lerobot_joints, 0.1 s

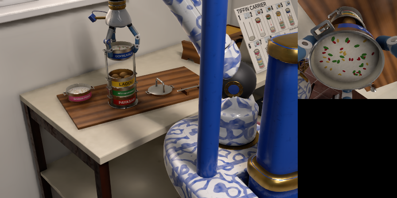R joints -52 32 -48 84 24 75 59, 527 167 1065, 1 0 -100, 54 -84 1, 90, tips 0 -55 147, 46 26 147, -44 25 147. Torso joints 534. Camera -723 571 1531, 82 -34 -46, -39 -92 -3
{"j1.pos": -52.2, "j2.pos": 32.0, "j3.pos": -48.3, "j4.pos": 83.5, "j5.pos": 24.0, "j6.pos": 74.7, "j7.pos": 59.2, "grip.pos": 63, "thumb_x.pos": 0.0, "thumb_y.pos": -54.9, "thumb_z.pos": 146.9, "index_x.pos": 46.1, "index_y.pos": 25.8, "index_z.pos": 146.5, "middle_x.pos": -44.5, "middle_y.pos": 24.9, "middle_z.pos": 146.5, "t1.pos": 534.1}

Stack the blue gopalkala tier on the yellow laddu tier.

{"j1.pos": -52.2, "j2.pos": 32.0, "j3.pos": -48.2, "j4.pos": 84.0, "j5.pos": 24.1, "j6.pos": 74.1, "j7.pos": 59.0, "grip.pos": 53, "thumb_x.pos": 0.0, "thumb_y.pos": -42.8, "thumb_z.pos": 146.1, "index_x.pos": 25.6, "index_y.pos": 15.1, "index_z.pos": 144.3, "middle_x.pos": -24.8, "middle_y.pos": 14.8, "middle_z.pos": 143.5, "t1.pos": 534.2}
